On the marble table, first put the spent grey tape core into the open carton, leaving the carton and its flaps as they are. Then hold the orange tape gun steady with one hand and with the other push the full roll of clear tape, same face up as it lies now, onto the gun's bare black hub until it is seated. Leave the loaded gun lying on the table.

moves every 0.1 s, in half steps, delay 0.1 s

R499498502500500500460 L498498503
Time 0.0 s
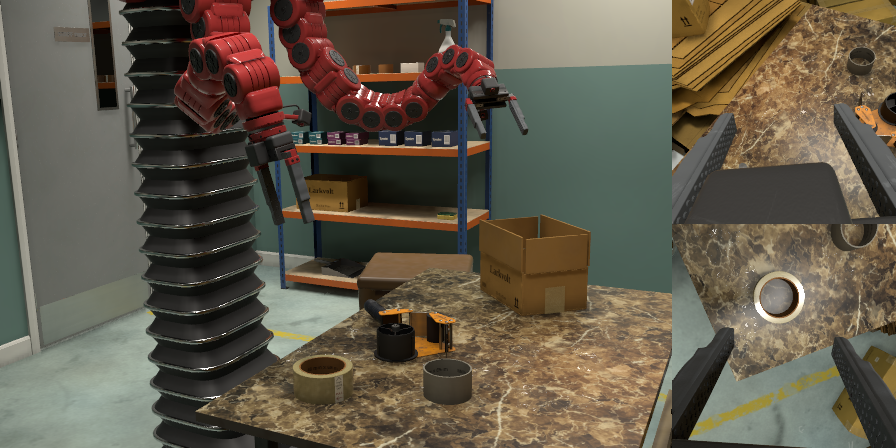C511 R480560550524597497559483421080e438505593 L589533641512558420401505490080e551518726

R507496501500504500460 L502500517502496501500
R520496501501510498460 L508504535503490502500
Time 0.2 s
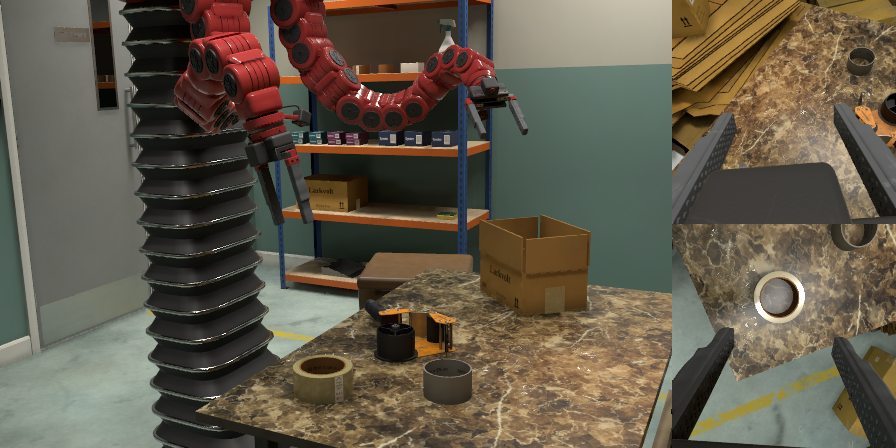C511 R480560550524597497559483421079e438505593 L589533641512559420401505489080e551518726

R537496499504520498461 L517508565506480505500
R554496497505530497500 L526512592508470506500
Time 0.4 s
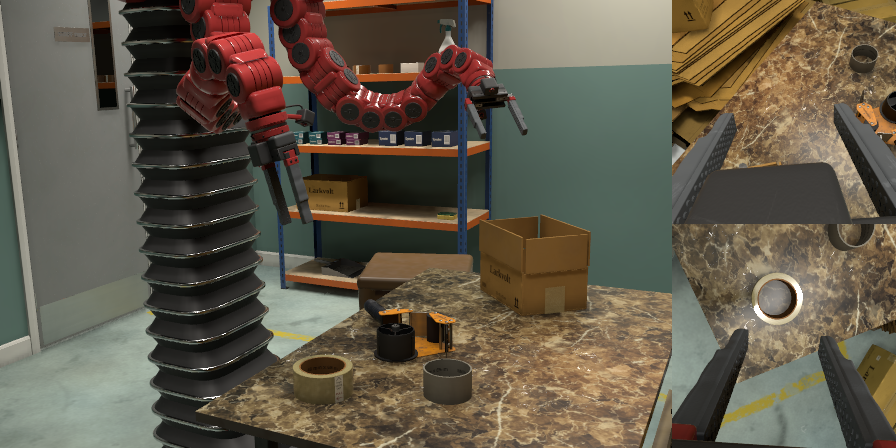C511 R482560550525597497556483419050e439505593 L589534644514560421401505486080e550518728

R566494494505538497500 L529514611508462509500
R571494495505542497500 L532514617510458510500
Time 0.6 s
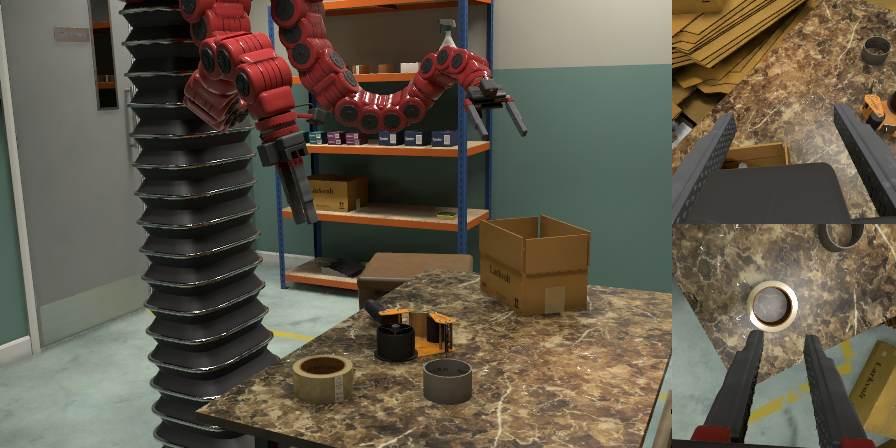C511 R487560550525597497548485414033e443505592 L592535652520562424403504477080e549519733

R571492495505542497500 L530516616510456510500
R572492496507544495500 L529514608510456510500
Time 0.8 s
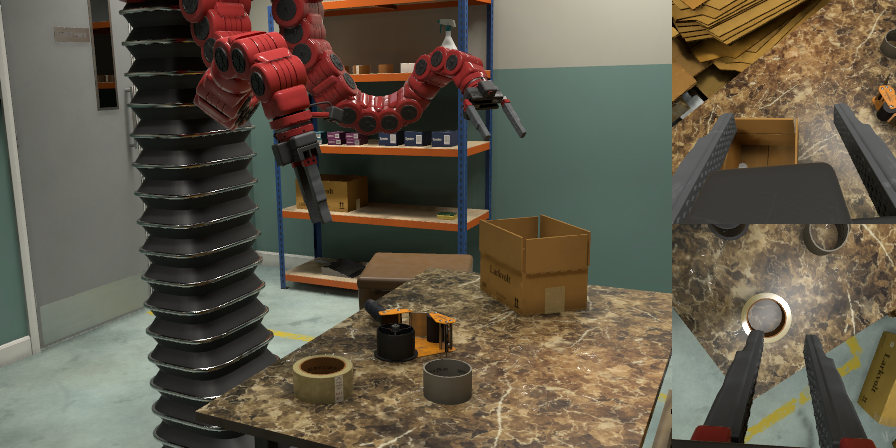C511 R494559549526597496537486408033e448504592 L594536662528565429407501464080e547519739

R572490496505544494500 L527514601510456510500
R575488499505546494500 L525512600508456512500e485492547
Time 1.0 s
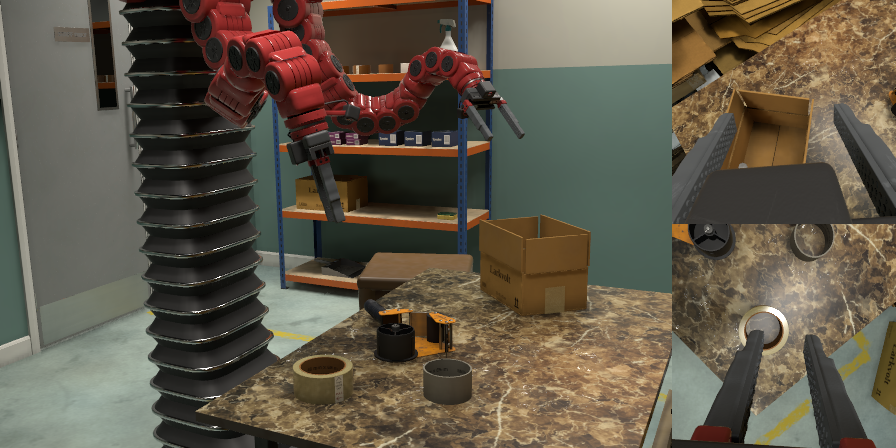C511 R500559548526596495524488404033e454504592 L597538671535568435412500452080e546519745

R576484501503544492500 L526514602507454511500e485490547
R579480504502544491500 L527516611507454511500
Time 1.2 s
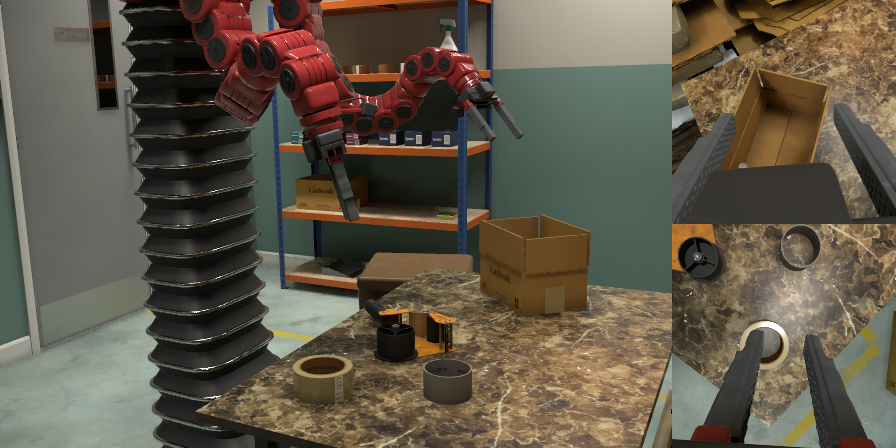C511 R506558548527596493511489401033e459503593 L599539679541570442419499441080e544519749

R577476506502544491500 L525516612507454508500
R576474507502544491500 L526514615508454509500
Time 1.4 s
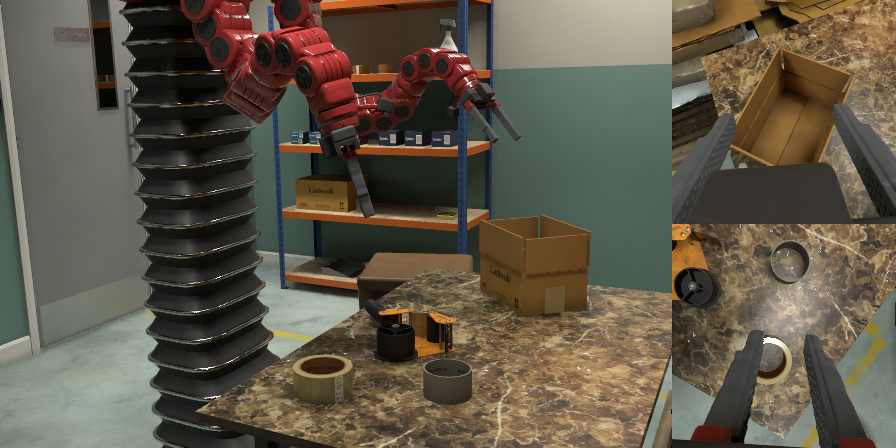C511 R514556548529595490498490401033e464502594 L601541689547573449428498430080e542518753

R572470509502544488500 L525514610505454509500e490486541
R569468509502544488500 L526512602505454509500e495474542
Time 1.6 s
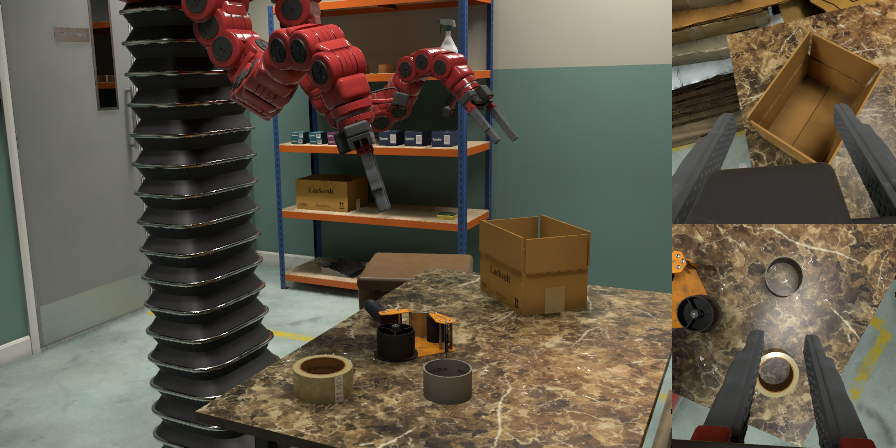C511 R520554549529595487484491402033e470501596 L604542698551575458438498421080e541518757

R567466512501544486500 L523512600507454508500e494474536
R566464514501542486500 L523510600507454508500e495468535
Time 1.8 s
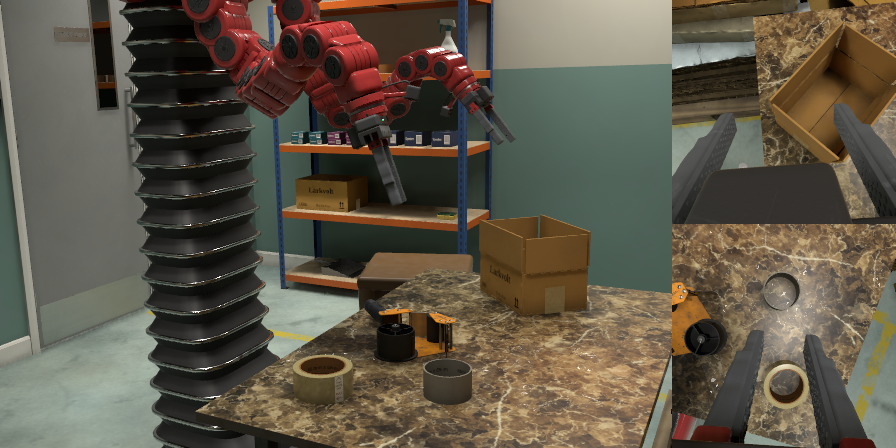C511 R526552550531594484471493404033e473500597 L606543707554577466450497414080e540516761

R564464516501542486500e539496518 L522510604505452507500e494470533
R562462516501538486500 L523512613505452507500e495476532
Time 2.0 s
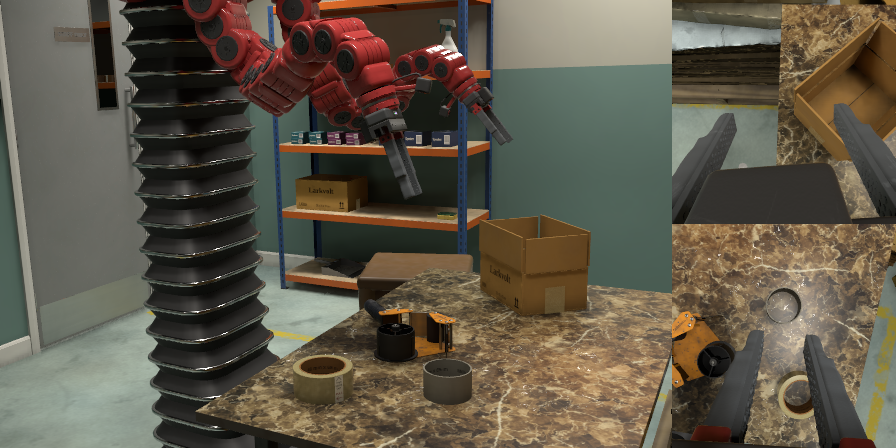C511 R532549551532593480459495409033e477499600 L608545716556579475462498407080e539514764

R553468514501534486500 L523512616505454507500
R541474512502526488500 L523514618505456507500
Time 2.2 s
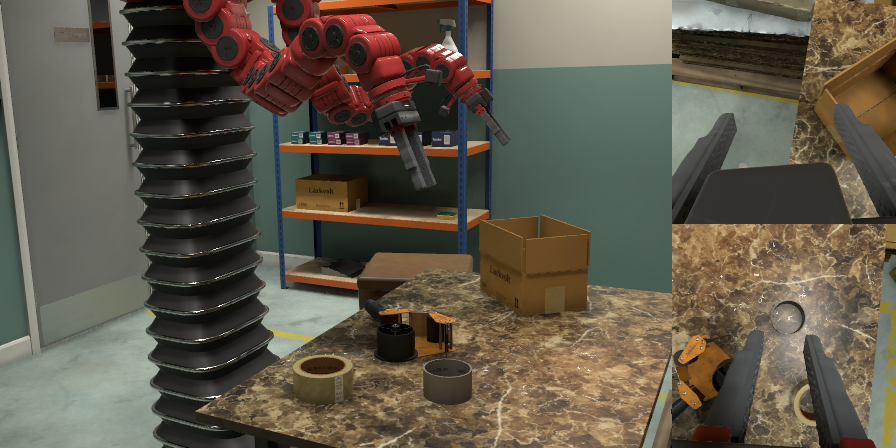C511 R537546552534591477449497414033e480498601 L610546725558580484476498403080e538512768

R527482508501516493500 L520512606505462504500
L514510585503470502500
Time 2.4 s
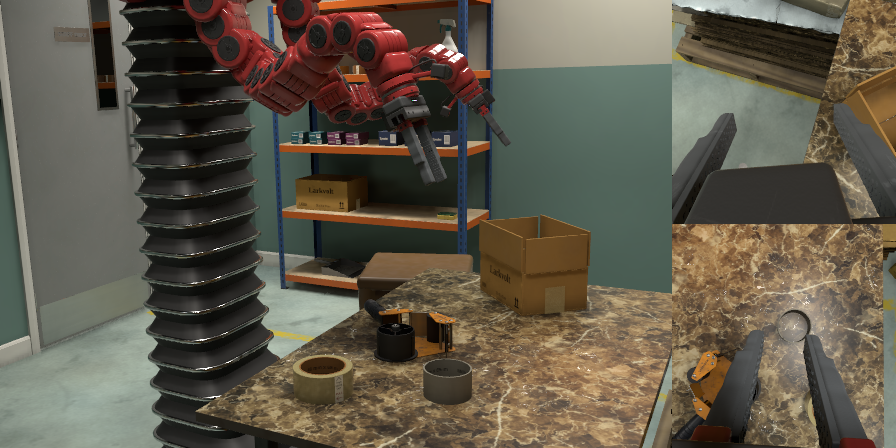C511 R541544553535590475442499418033e482498603 L612547735558581492489499401080e538511770

L508504555503480500500
L500500528
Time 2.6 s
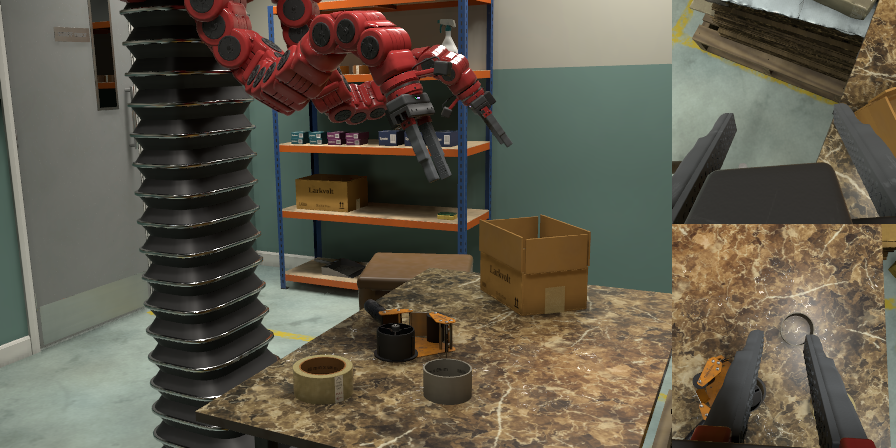C511 R542543553535590474441500419033e484497603 L614548742558582498497499400080e538511772

hold
L498498503
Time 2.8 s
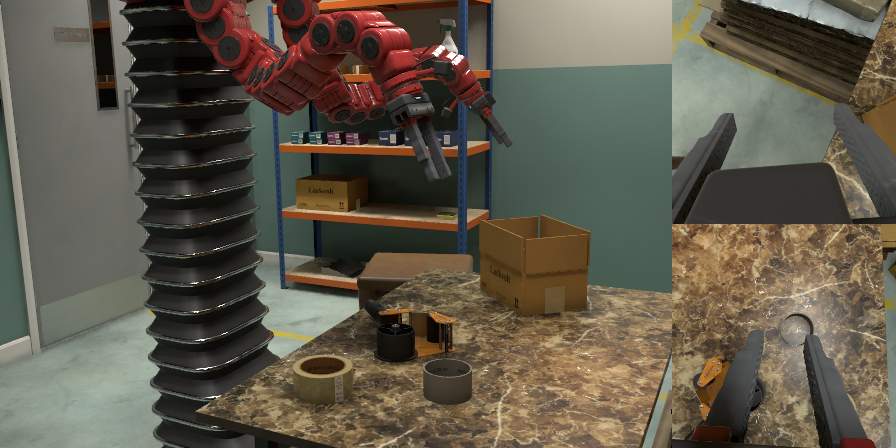C511 R542543553535590474441500419033e484497603 L614548744558582500500500400080e537511772

hold
hold
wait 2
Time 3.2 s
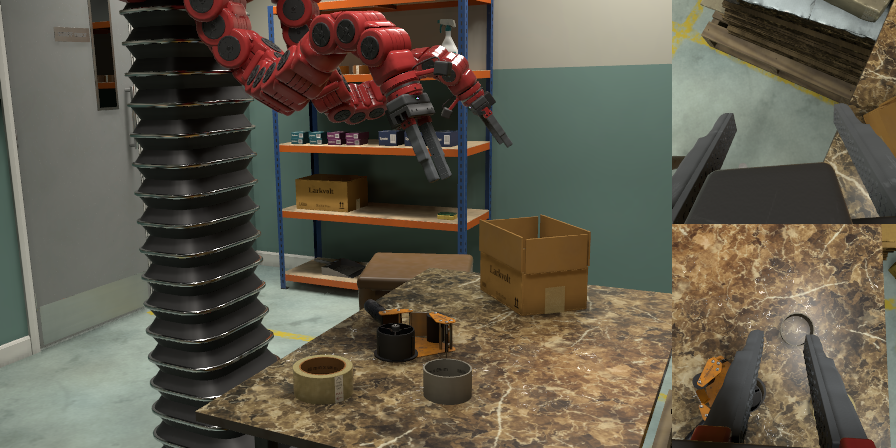C511 R542543553535590474441500419033e484497603 L614549745558582500500500400080e537511772

R496496502 L497496500
L496494502
R496496502
hold
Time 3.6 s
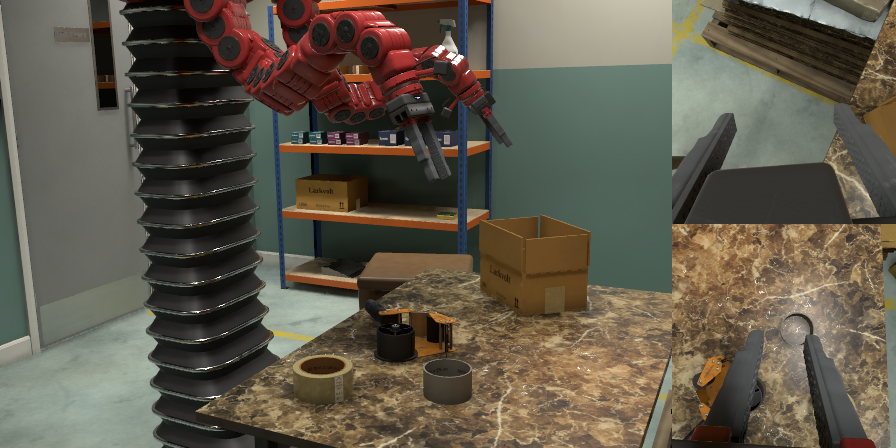C511 R542543553535590474441500419033e483497603 L614548745558582500500500400080e537511772

hold
L497498500
R497502500 L497504500e505510494
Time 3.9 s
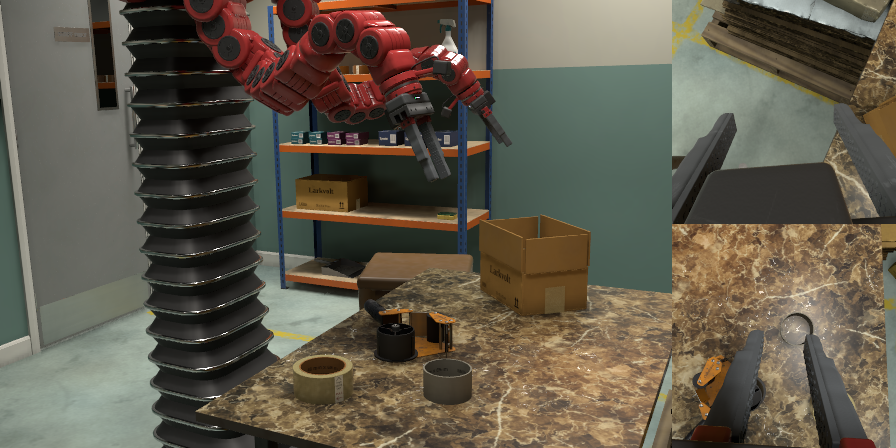C511 R542543553535590474441500419033e483497603 L614548745558582500500500400080e537511773

R497512500e506510505 L497512500e506520492
R497524500e506522505 L497524500e505530494
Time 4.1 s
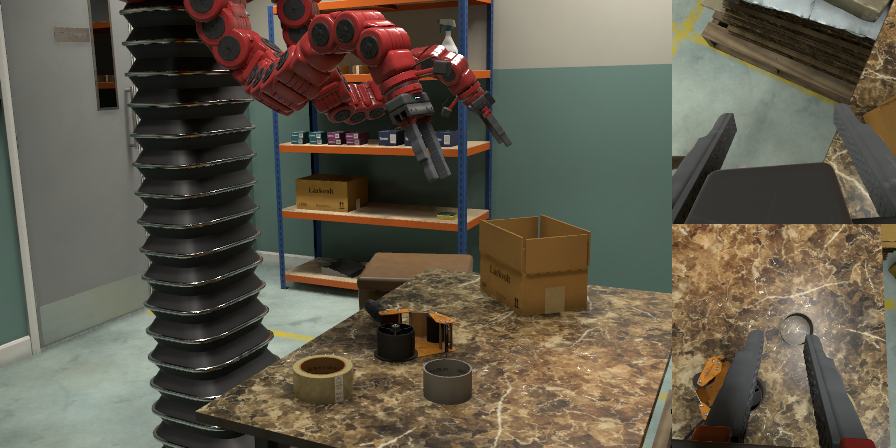C511 R542543553535590474441500419033e483497603 L614548745558582500500500400080e537511772

R499536502e506534505 L499534502e507538495
R497546500500502500500e505546504 L499546502e504546495
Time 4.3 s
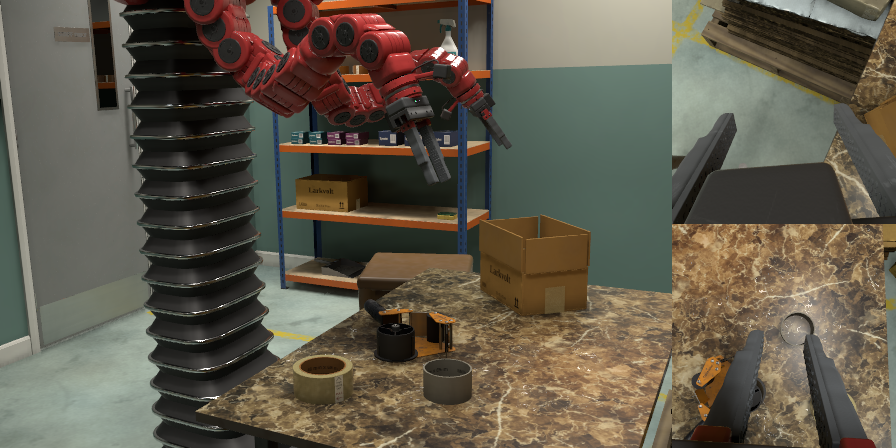C511 R542545553535590474441500419033e484499604 L613550745558582500500500400080e537513772

R497556500e503554502 L497556500500500500500e501554496
R497556500e503554502 L497556500e501554496
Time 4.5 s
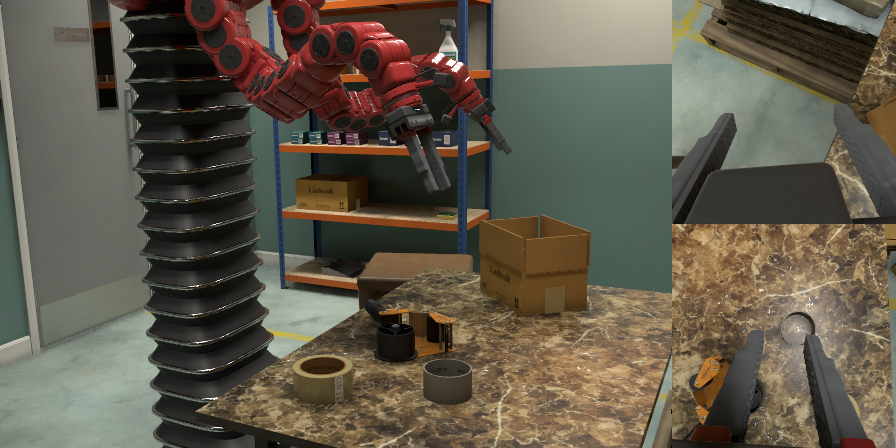C511 R542549553535590474441500419033e484503604 L614554745558582500500500400080e537517772

R497552500e502552501 L497552500e502552497
R497546500e503550502 L497548500e502550497
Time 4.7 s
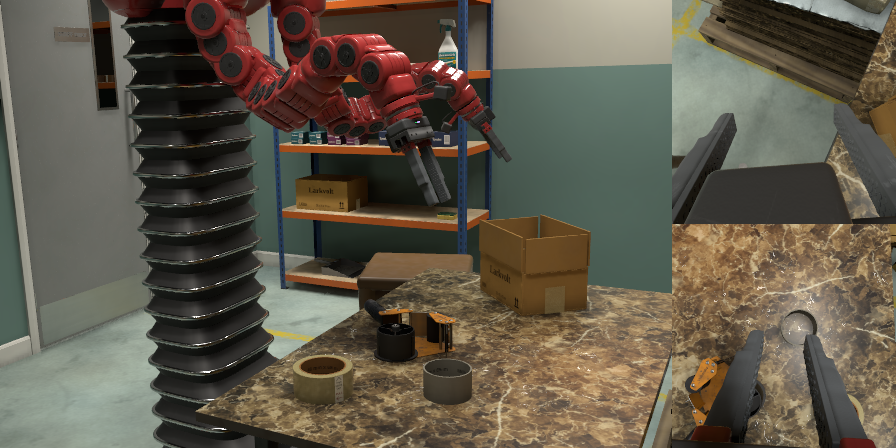C511 R542555553535590474440500420033e484507604 L614560745558582500500500400080e537522772

R497546500e504550501 L497548500e505552497
R497548500e504552501 L497548500e505552497
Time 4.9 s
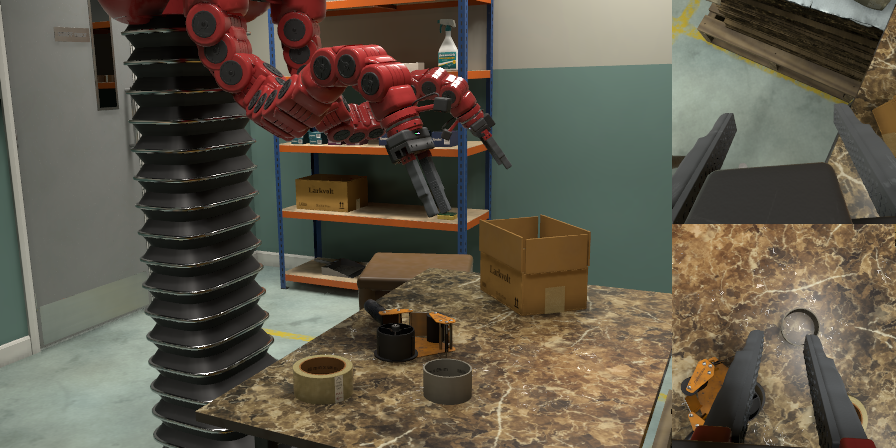C511 R542559553535590474440500420033e483512604 L613564745558582500500500400080e537526772

R497552500e504554501 L499550502e504554495
R497550500e503552500 L499548502e502552497
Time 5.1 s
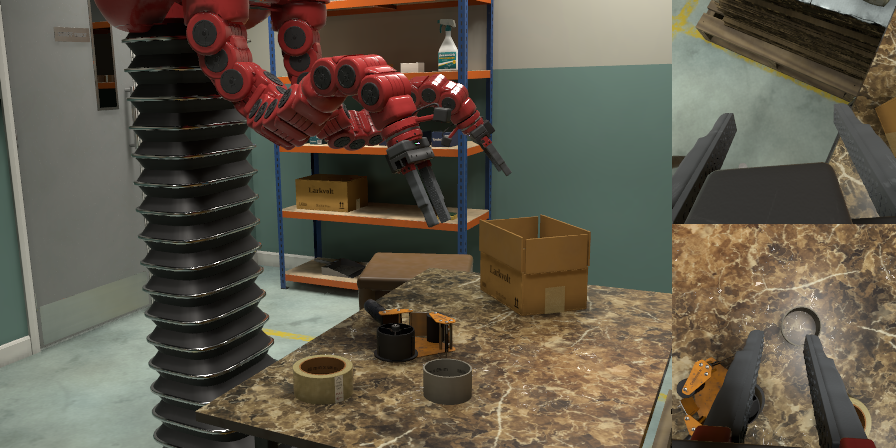C511 R542563553535590474440500420033e484516604 L613569745558582500500500400080e537531772

R497548500e504550501 L499546502e502550497
R497544500e504548501 L497546500e504548498
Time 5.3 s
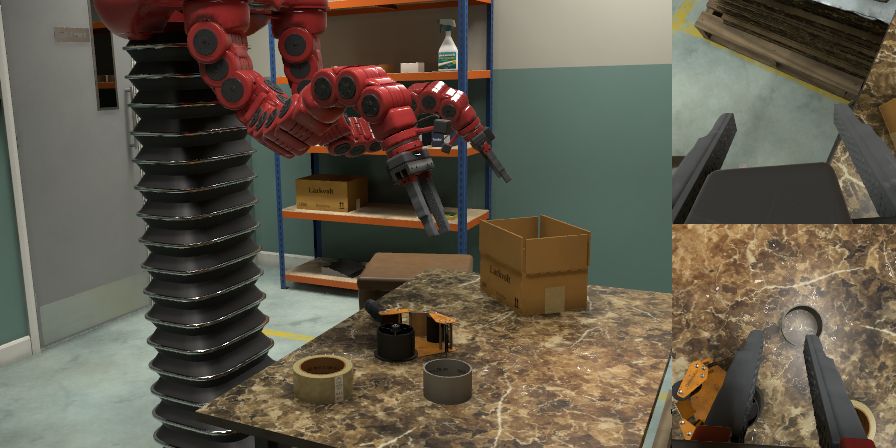C511 R542568553535590474440500420033e483521604 L614573745558582500500500400080e537535772

R499548502e504552501 L497548500e504552498
R499550502e504554501 L497552500e502554497
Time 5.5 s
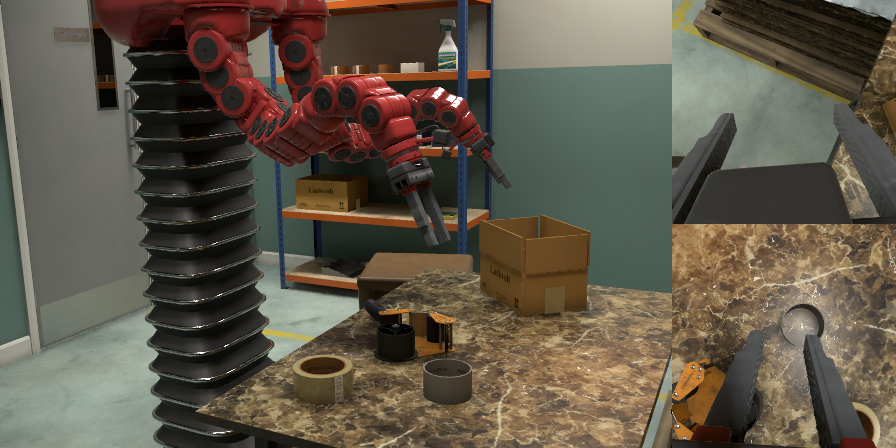C511 R542572553535590474440500420033e483525604 L614577745558582500500500400080e537539772

R499550502e504552501 L499550502e502554497
R497548500e503550502 L497548500e502550497
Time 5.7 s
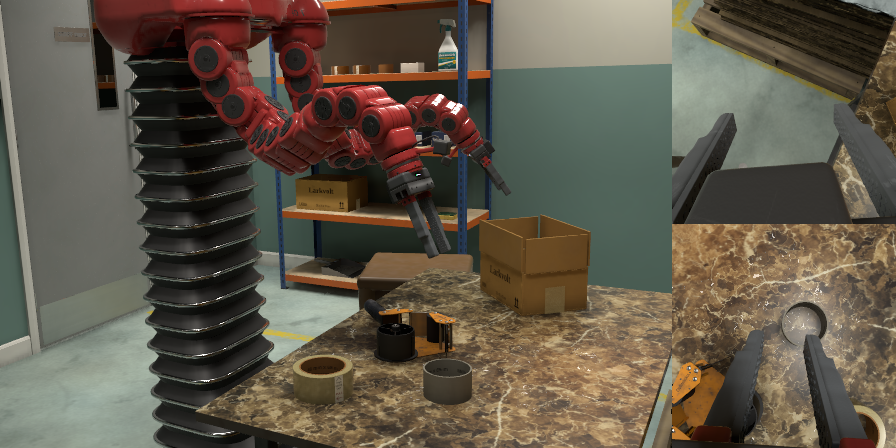C511 R542577553535590474440500420033e484530604 L613582745558582500500500400080e537544772

R496548502e503550502 L497546500e504550498
R496552502e503554502 L497552500e502554497
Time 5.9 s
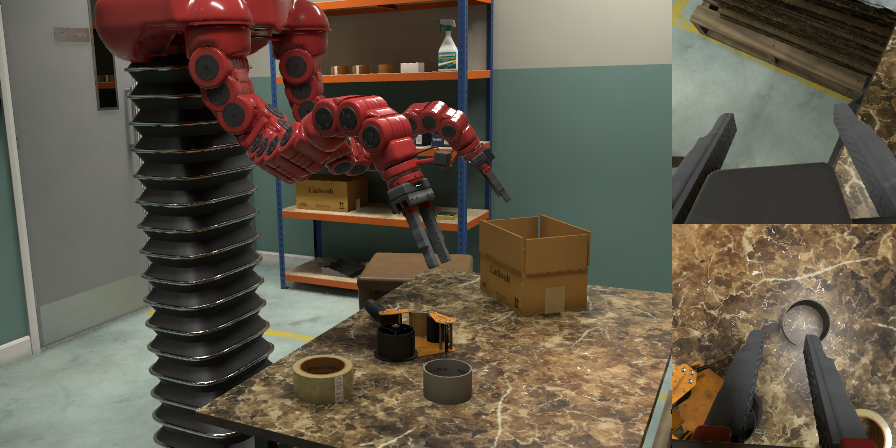C511 R542581553535590474440500420033e484534604 L614586745558582500500500400080e537549772

R499552502e504556501 L499552502e502554497
R499550502e504554501 L500550500e502554497
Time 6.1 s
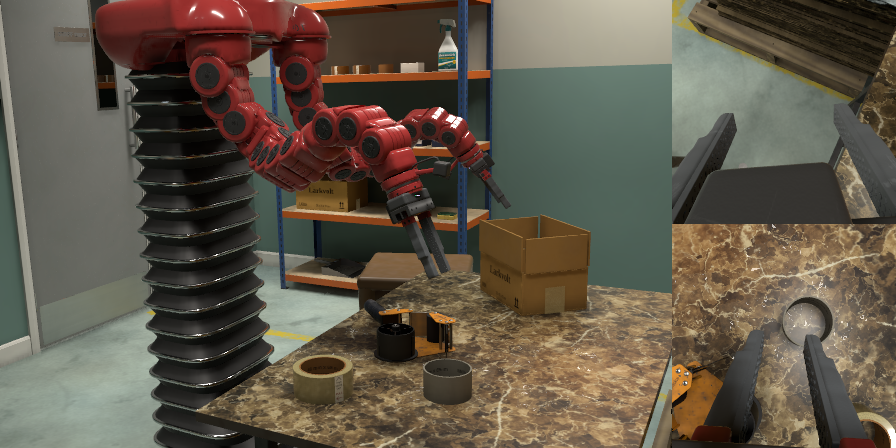C511 R542586553535590474440500420033e483538604 L613591745558582500500500400080e537553772

R497550500e504554501 L500550500e502554497
R497552500e503556500 L497552500e502556497
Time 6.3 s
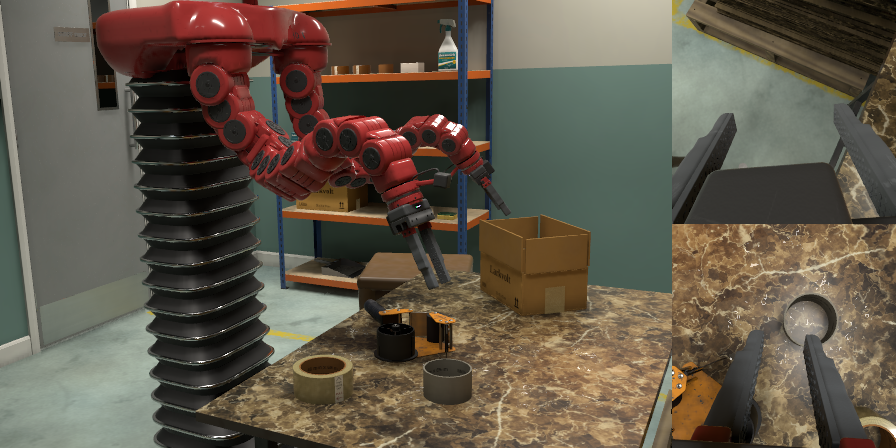C511 R542590553535590474440500420033e484543604 L614595745558582500500500400080e537558772

R497552500e504554501 L497552500e502554497
R499550502e504554501 L497550500e502554497
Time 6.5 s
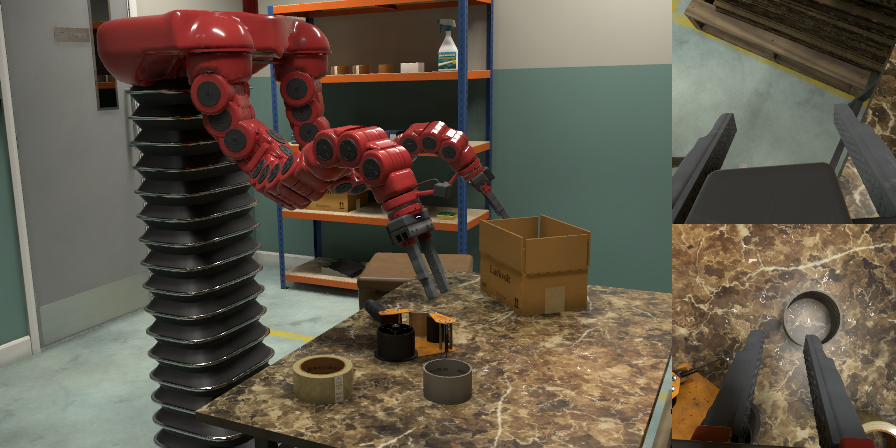C511 R542595553535590474440500420033e483548604 L614600745558582500500500400080e537562772

R499546502e504550501 L499546502e504552498
R499538502e506546499 L499538502e507546498
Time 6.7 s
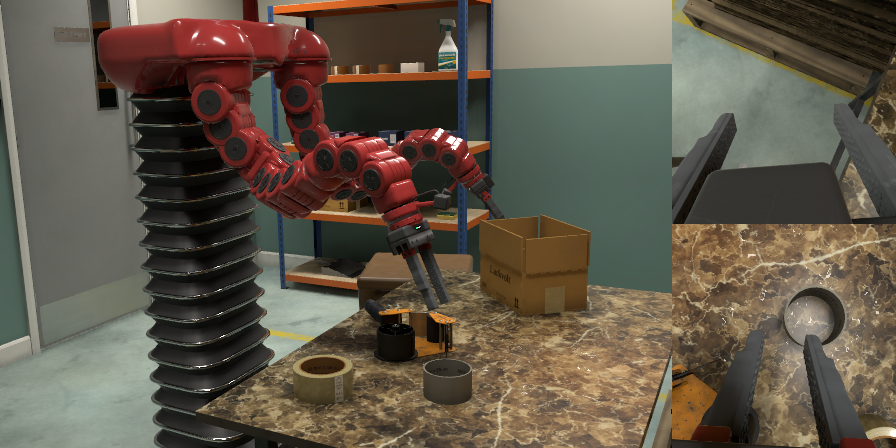C511 R542600553535590474440500420033e483552604 L613605745558582500500500400080e537567772

R497526500e506534499 L499526502e506534499
R497514500 L497514500
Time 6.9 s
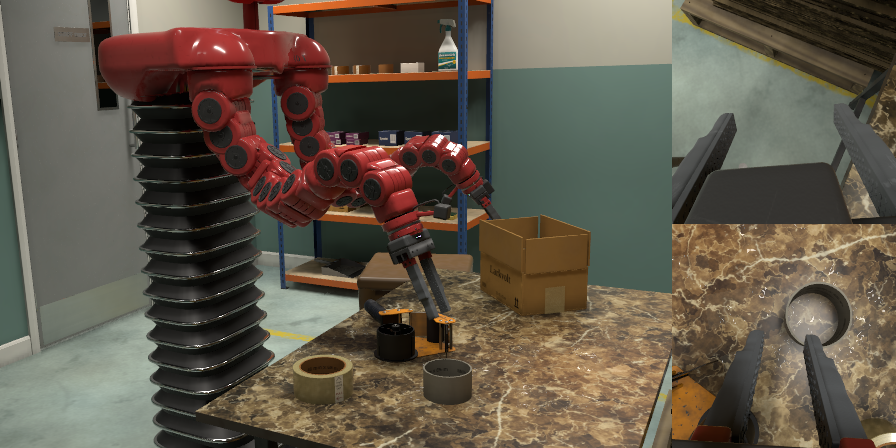C511 R542604554535590474440500420033e484557604 L614609745558582500500500400080e537571772

R497506500
hold
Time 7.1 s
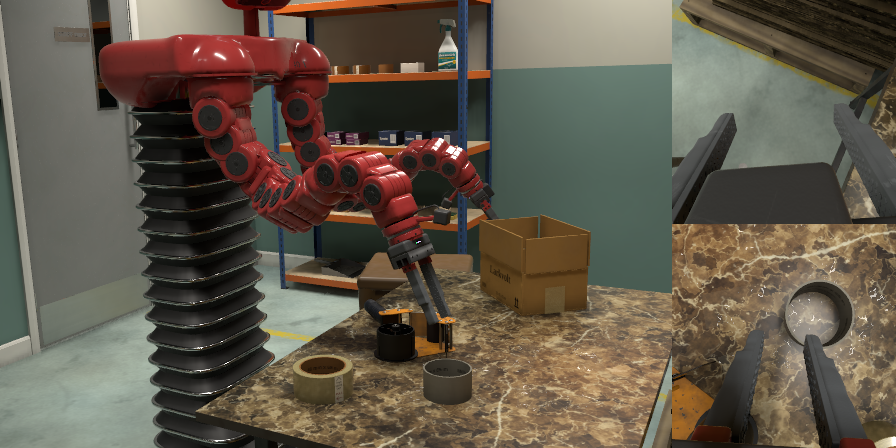C511 R542605553535590474440500420033e484559604 L614610745558582500500500400080e538573772

hold
hold
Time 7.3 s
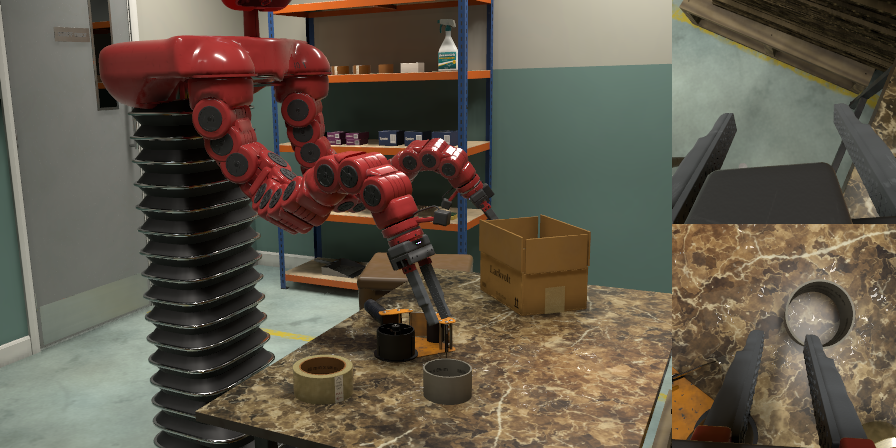C511 R542605553535590474440500420033e484559604 L613610745558582500500500400080e538573772

hold
R505516497
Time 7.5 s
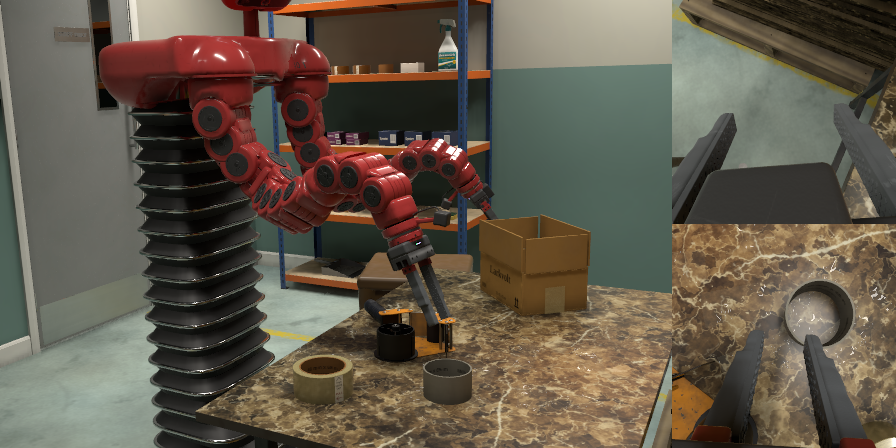C511 R542606553535590474440500420033e484559604 L613611745558582500500500400080e538574772

R513536490
R523560480
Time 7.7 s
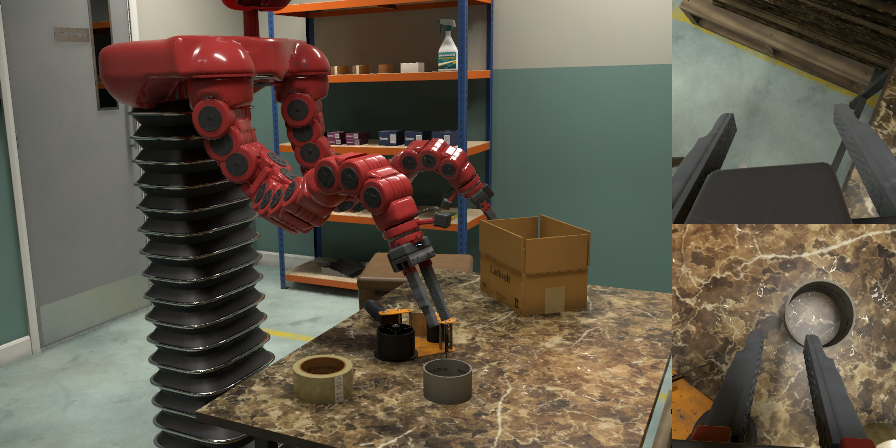C511 R542607553535590474440500420033e484559604 L613610745558582500500500400080e538574772

R530572475498500499500
R529574477e553512514
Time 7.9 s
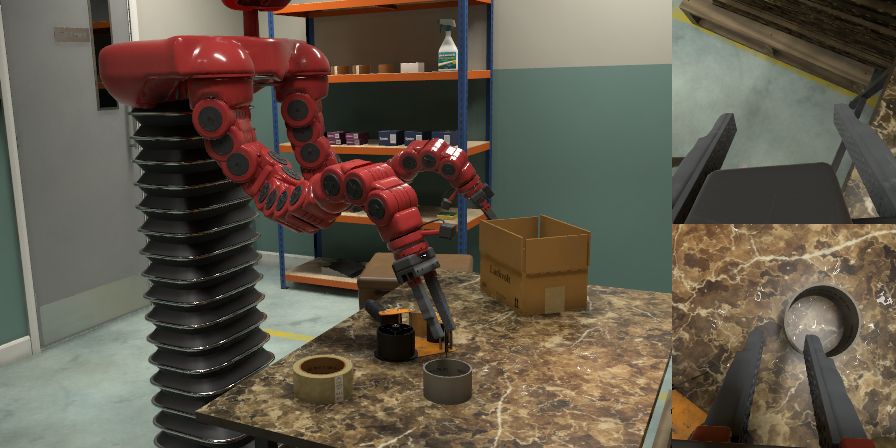C511 R545612551535590475441501420033e487561604 L613611745558582500500500400080e538574772

R525562482e552500516
R517548488e544494512
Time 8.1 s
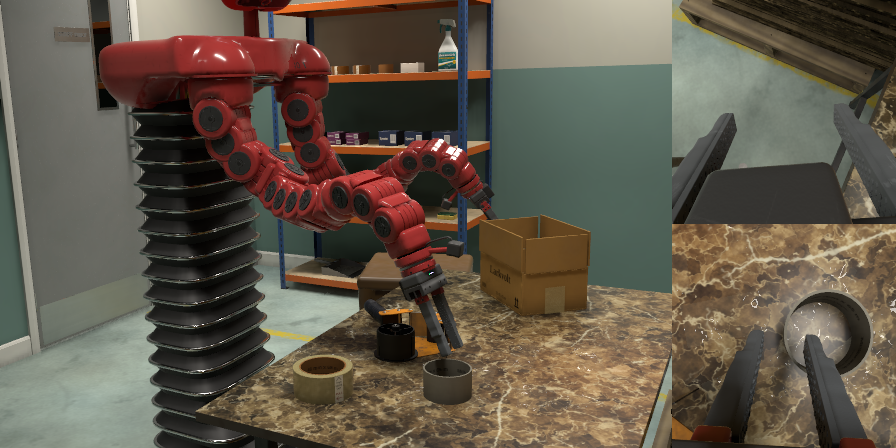C511 R547619549535590475441501420033e491562605 L613611745558582500500500400080e538574772

R511538493e531496509
R505522497e521496506
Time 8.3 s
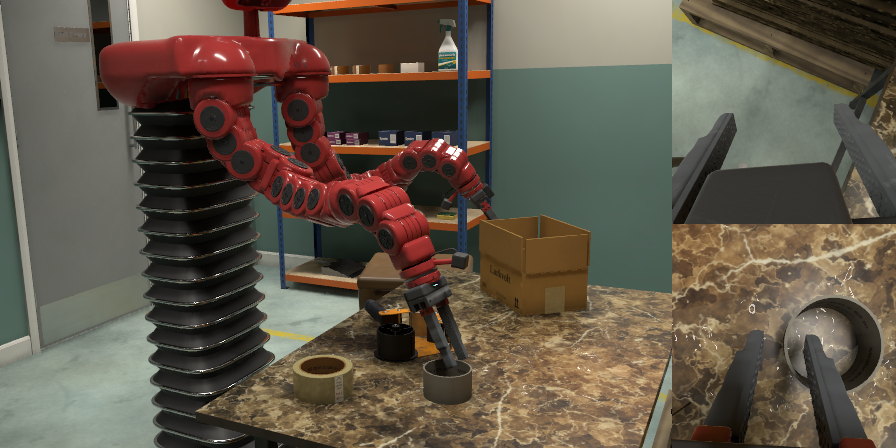C511 R549624548535590475440501420033e495562606 L613611745558582500500500400080e538574772

hold
hold
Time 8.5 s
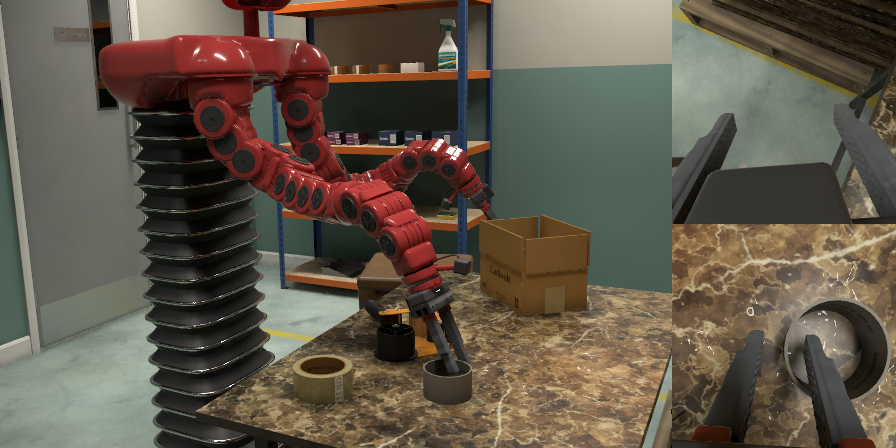C511 R549626547535590474440501420033e497561606 L613611745558582500500500400080e537573772

R499498502500500500468
hold
